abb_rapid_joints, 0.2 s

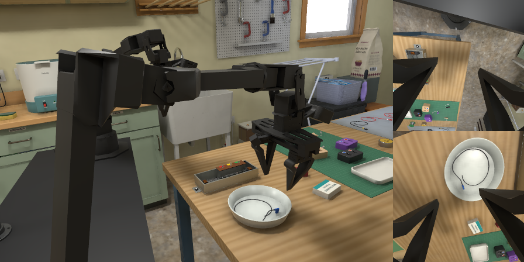R joints 26 15 81 2 84 19, 446 -273 107, -2 2 -100, -13 99 2, 66. L joints 62 20 57 -2 102 59, 279 72 193, 3 1 -100, 5 100 1, 66. Camera 162 -684 382, 26 91 -33, 95 -29 -7
T_ROB_R: MoveAbsJ [26.3,15.2,81.2,1.7,83.9,18.8], vmax, fine, tool0;
T_ROB_R: g_MoveTo 66.0;
T_ROB_L: MoveAbsJ [61.9,20.3,57.0,-1.8,102.2,58.8], vmax, fine, tool0;
T_ROB_L: g_MoveTo 66.0;

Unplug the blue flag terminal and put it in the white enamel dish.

T_ROB_R: MoveAbsJ [26.1,13.9,79.3,1.7,87.0,18.7], vmax, fine, tool0;
